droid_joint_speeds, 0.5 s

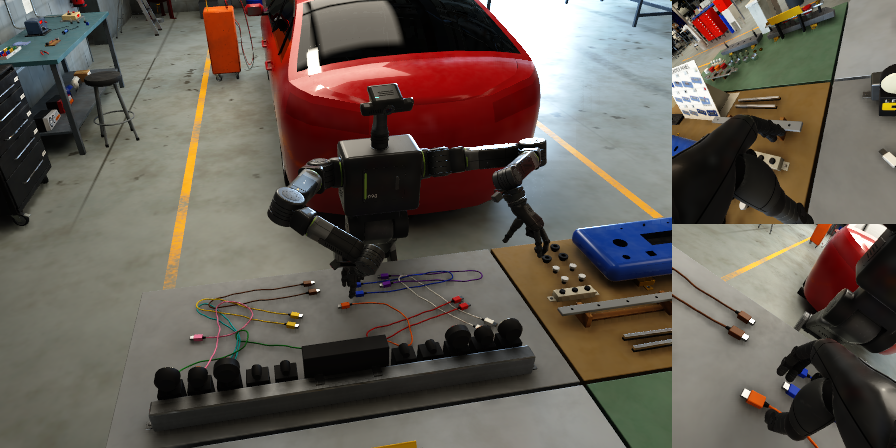R joints 104 28 -118 91 -54 97 53, 378 -183 78, 0 -14 -99, -100 -7 1, 44, tips 15 17 124, 23 77 125, 6 76 125, -10 40 66, -21 39 60. L joints 123 75 -108 121 -114 86 -92, 441 370 215, 8 -11 -99, -77 -64 0, 96, tips 15 12 123, 24 -105 124, 6 -106 125, -10 -40 66, -21 -39 60. Torso joints 305. Base. Camera 1669 -391 1191, -83 11 -55, 15 99 -3

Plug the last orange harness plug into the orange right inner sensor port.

[-0.17, -0.01, -0.11, -0.06, -0.15, -0.15, -0.11, 0.72, 0.001, 0.018, 0.000, 0.000, -0.021, 0.000, 0.000, -0.021, 0.000, 0.000, 0.000, 0.000, 0.000, 0.000, 0.000, 0.01, 0.00, 0.00, 0.00, 0.01, 0.01, 0.00, 0.00, 0.000, 0.000, 0.000, 0.000, 0.000, 0.000, 0.000, 0.000, 0.000, 0.000, 0.000, 0.000, 0.000, 0.000, 0.000, -0.003, 0.000, 0.000, 0.000]
